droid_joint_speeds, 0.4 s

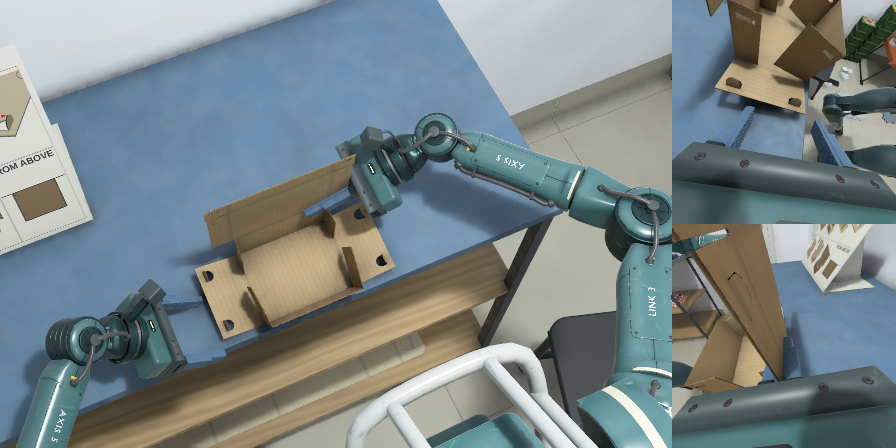R joints 82 38 -90 76 -29 50 -87, 556 -38 93, 3 93 -37, 99 2 13, 1. L joints 59 57 -64 96 -64 64 -63, 472 168 17, 2 -75 -67, -100 -3 0, 80. Torso joints 265. Base. Camera 2 177 1262, 40 -18 -90, -40 -92 1

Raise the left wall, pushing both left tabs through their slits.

[-0.01, -0.04, -0.01, -0.08, 0.02, 0.06, 0.04, 1.00, -0.03, -0.05, 0.02, 0.07, 0.02, -0.09, 0.06, 0.20, 0.000, 0.000, 0.000, 0.000]
